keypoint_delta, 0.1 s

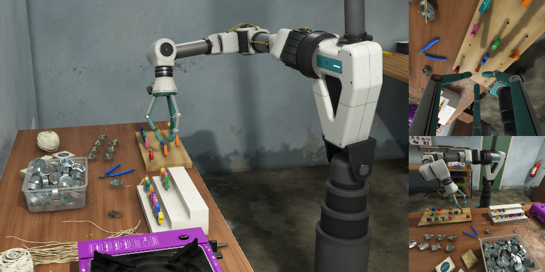R -123 563 1674, 5 94 -34, 98 2 22, 29, tips 0 -21 200, 18 11 200, -18 10 200. Base. Camera 647, 0 31 95, 100 0 0

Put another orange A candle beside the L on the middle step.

R500506500505501501496500498t500503500i498499500m502498500 B500500500
